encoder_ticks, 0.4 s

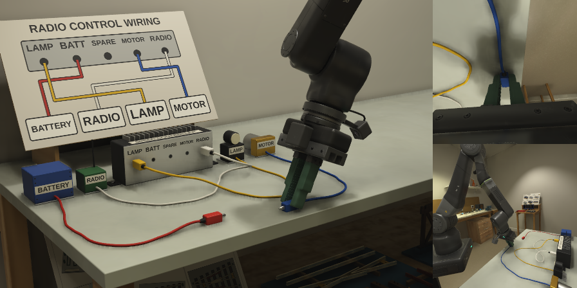R joints 10 41 109 57 25 -107, 453 -26 18, 31 31 -90, -70 71 0, 13. Torso joints 446. Camera 391 922 355, 18 -95 -25, -98 -18 -2
2167,2517,3286,2700,2338,832,13,446

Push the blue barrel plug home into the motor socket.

2147,2457,3298,2627,2335,977,0,446
